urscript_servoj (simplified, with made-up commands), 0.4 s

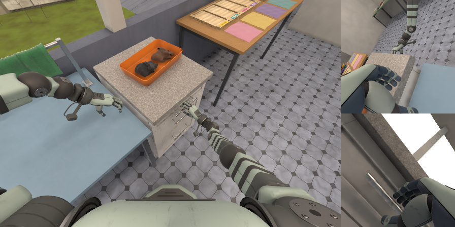R joints 39 7 112 14 -29 -55 -117, 612 -79 759, 59 60 -53, 38 37 85, 36, tips 13 15 105, 17 64 105, 4 64 105, -10 64 102. L joints 131 61 34 108 30 -27 -106, 459 254 962, 0 0 -100, -35 94 0, 56, tips 12 -5 104, 18 -74 105, 3 -73 105, -11 -74 102. Torso joints 757. Base. Head 0 57. Camera 124 1 1477, 54 0 -84, 0 -100 0
right: servoj([0.6729, 0.1192, 1.9614, 0.2457, -0.5043, -0.9661, -2.0463])
right: rq_move(142)
right: set_thumb([0.013, 0.015, 0.105])
right: set_index([0.017, 0.064, 0.105])
right: set_middle([0.004, 0.064, 0.105])
right: set_ring([-0.010, 0.064, 0.102])
left: servoj([2.2860, 1.0571, 0.5983, 1.8793, 0.5287, -0.4710, -1.8564])
left: rq_move(78)
left: set_thumb([0.012, -0.005, 0.104])
left: set_index([0.018, -0.074, 0.105])
left: set_middle([0.003, -0.073, 0.105])
left: set_ring([-0.011, -0.074, 0.102])
set_torso([0.757])
set_base([0.000, 0.000, 0.0000])
set_head([-0.0003, 0.9999])

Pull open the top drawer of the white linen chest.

right: rq_move(178)
right: set_thumb([0.013, 0.021, 0.105])
right: set_index([0.017, 0.059, 0.105])
right: set_middle([0.004, 0.058, 0.105])
right: set_ring([-0.010, 0.059, 0.102])
left: set_middle([0.003, -0.074, 0.105])
